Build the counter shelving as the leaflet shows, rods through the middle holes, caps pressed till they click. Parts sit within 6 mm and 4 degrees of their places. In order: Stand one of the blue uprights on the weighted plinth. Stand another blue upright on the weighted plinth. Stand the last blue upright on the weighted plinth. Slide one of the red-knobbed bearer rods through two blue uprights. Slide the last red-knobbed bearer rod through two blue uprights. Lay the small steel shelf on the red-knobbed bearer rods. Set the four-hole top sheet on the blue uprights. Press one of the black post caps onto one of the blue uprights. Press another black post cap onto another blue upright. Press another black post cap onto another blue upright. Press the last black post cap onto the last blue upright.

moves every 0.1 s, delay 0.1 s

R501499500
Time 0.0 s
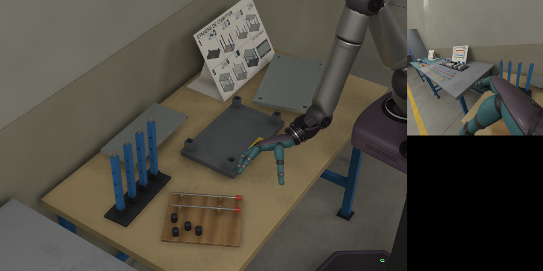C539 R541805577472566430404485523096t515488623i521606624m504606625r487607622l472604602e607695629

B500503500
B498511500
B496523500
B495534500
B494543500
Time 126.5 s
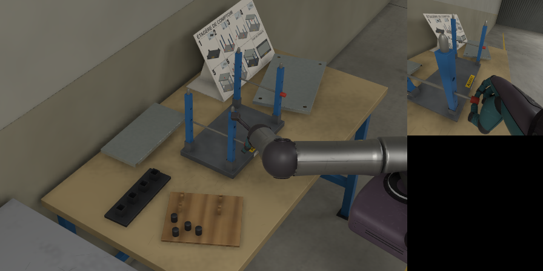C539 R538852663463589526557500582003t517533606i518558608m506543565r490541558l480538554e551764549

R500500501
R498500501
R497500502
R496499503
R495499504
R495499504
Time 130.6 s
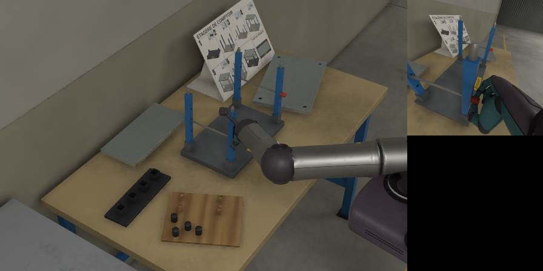C539 R529852669463589526557500582003t517533606i518559608m506543565r490541558l480538554e551771552

hold
Rt500502499i501496498l500500501
R502498500t500500499i500499500l500500501
Rt500498500i500502500l501500500
R502498499t500496500i500504500l501500500
R502498499t499492501i499509499m500500502r500500502l500500501
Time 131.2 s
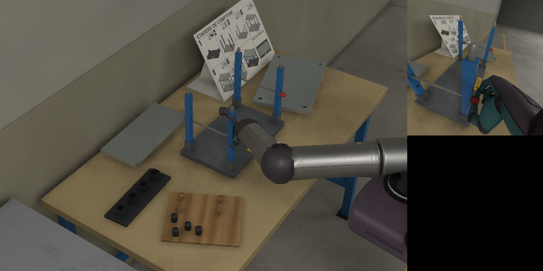C539 R529852669462589526557500582006t517531606i518561608m506543565r490541558l479538554e551771552

R502497499t500492501i499509499m500500505r500498503l500500503
R504495499t500497500i499505499m500500506r500499505
R505492498m500500506r500500504l500501503
R509486495i500499500r500501503l500501503
R512479493r500501503l500500501
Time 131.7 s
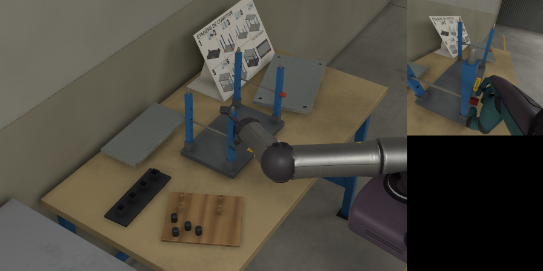C539 R530850668462589526557500582016t517525606i517569607m506543573r491540564l479539558e551768551

R515469491m500500501r500500502l500500501
R516460490e503466489
R514451491e505462486
R511445493e507462485
R508440497e508463487
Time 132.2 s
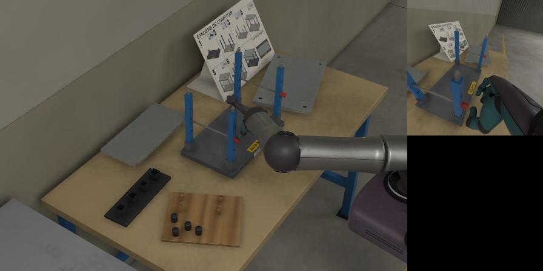C539 R535836665462589526557500582015t517526606i517568607m506543574r491540565l479539559e552757548

R505438498e508468490
R503441500e508472491
R502447500e507478493
R501459500
R501471500
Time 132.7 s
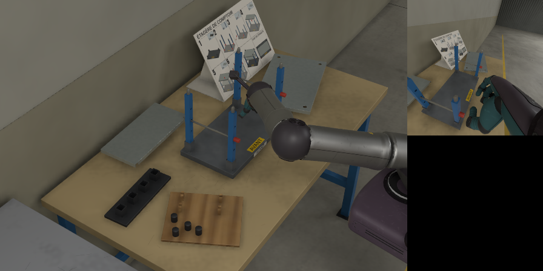C539 R536811664462589526557500582015t517526606i517568607m506543574r491540565l479539559e555743543

R501483500
hold
hold
hold
hold
hold
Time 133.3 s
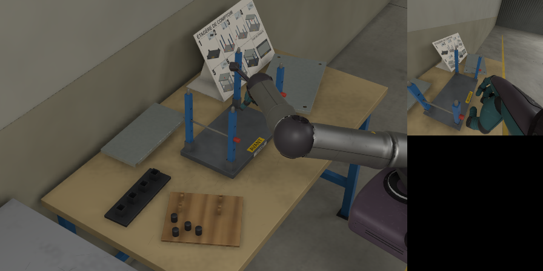C539 R536807664463589526557500582015t517526606i517568607m506543574r491540565l479539559e556741542

B505497500
B514491500
B524485500
B534480500
B542475500
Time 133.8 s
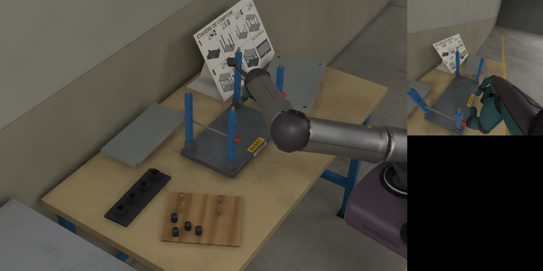C539 R533807675462589526557500582015t517526606i517568607m506543574r491540565l479539559e553741553

B548471500
B551469499
B554467499
B555466500
B555467500
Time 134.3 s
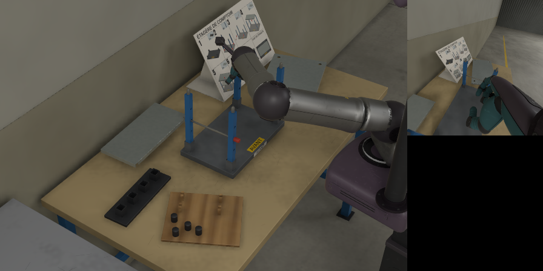C539 R525807704463589526557500582015t517526606i517568607m506543574r491540565l479539559e546741578

B552469500
B547472500
B540476500
B532480499
B524485499
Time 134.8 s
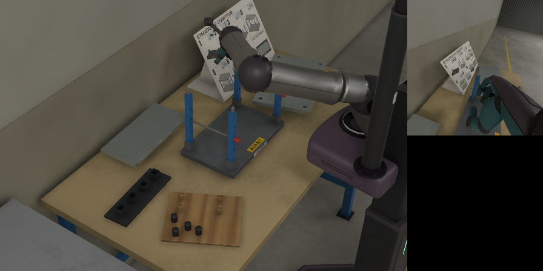C539 R517807733463589526557500582015t517526606i517568607m506543574r491540565l479539559e537741608

B514492500
hold
hold
hold
hold
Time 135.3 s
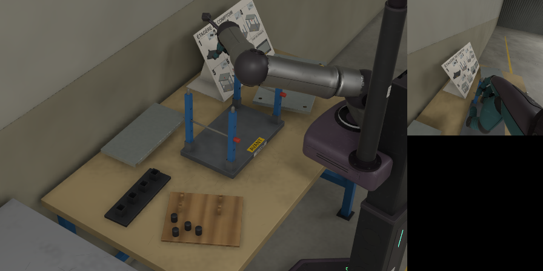C539 R515807738462589526557500582015t517526606i517568607m506543574r491540565l479539559e535740616

hold
hold
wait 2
Rt500499502i500502504m500500502
Rt501492511i500511513m499502516
Rt502478517i501525517m498516536
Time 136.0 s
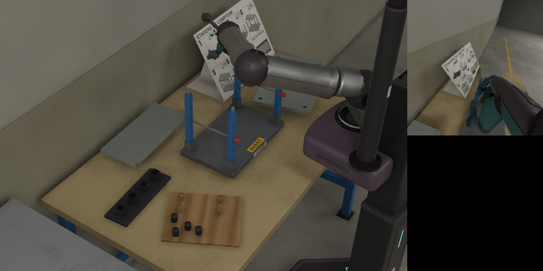C539 R515807738463589526557500582017t517525608i517570611m506543576r491540565l479539559e535741616

Rt499469514i503528512m499547546
Rt499472505i505520503m501558531
Rt497484499i506508499m502539511
Ri504505498m501521500
Ri502506498
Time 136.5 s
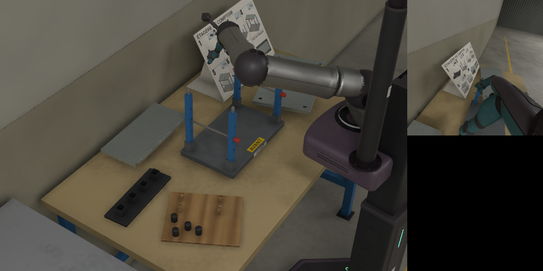C539 R515807738463589526557500582096t516489623i523599626m506600625r491540565l479539559e535741616

Rt499501500i501503499m500496500
R499503499498501501500t500511501i500491499m500487500
R496509498496503503500t500516501m500487500
R490519496492506507500t500514501i500492499m500487501
R484530493488510511500t500512500i501490500m500488501
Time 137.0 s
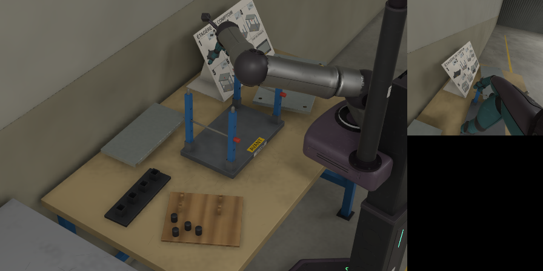C539 R514809738461589525558503581076t515501624i523592625m506592625r491540565l479539559e535741617

R477542489482513515500t500513500i500487500m500488500
R472552487478516518500t500512500i500489500m500488500
R469558485476517520500t500511500i500488500m500488500e495511533
R467560484475518521500t500509500i500490500m500495500e495515535
R466561483474519521500t500502500i500494500m500496500
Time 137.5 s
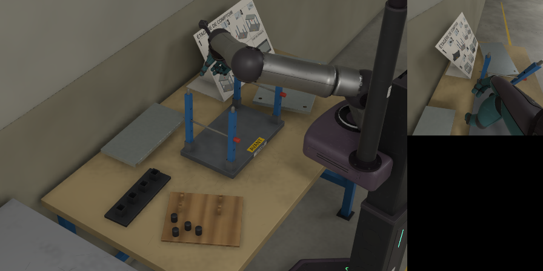C539 R504825734448584513568532566043t515517625i524577626m506574626r491540565l479539559e533744625

R466561483474519521500t500503500i500497500
R466561483474519521500t500502499m500498499
R466561483474519521500t500501500m500499500e501524543
R468558484476518520500t500503499i500498499m500498499e502527541
R471553485478516519500t499500500i500499500m501500500e503529537
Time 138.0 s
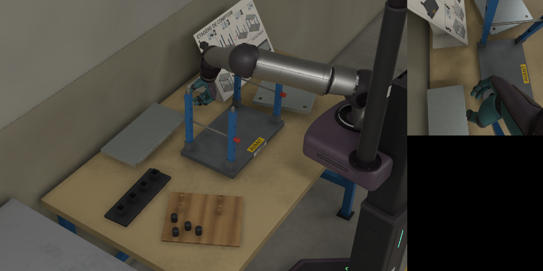C539 R489850726427568502566570529032t515523624i524570626m506570625r491540565l479539559e532751641

R477542487483513515500t500503500i500499500m500499500
R484530491487509511500t500506499i500497499m500497499r499500498l500501498
R491518494492505507500t500500501i500501500m500501500r499500501l500501500
Rt500498500m500501500r500500501l500500501
Rm500502501
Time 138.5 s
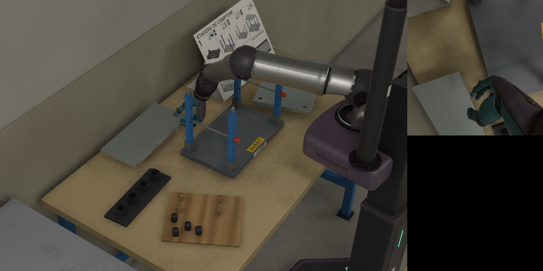C539 R479866722415553502553585500025t515527624i524567625m506567625r490540565l478539558e533760653

Rt500499500
hold
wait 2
R500504500500500501500
R500509500500500502500
R499518500500501503500
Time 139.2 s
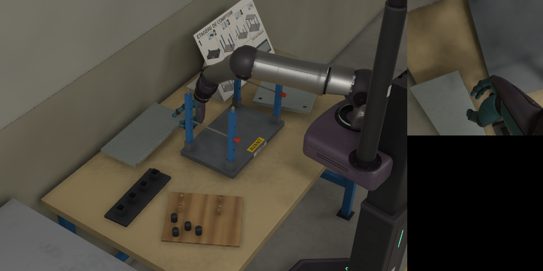C539 R478868721414551501551586499030t515524624i524569625m506570625r490540566l478539560e534762654

R497524499500501505500
R495526499501500505500
R493524499501500505500
R490516500
R487509500
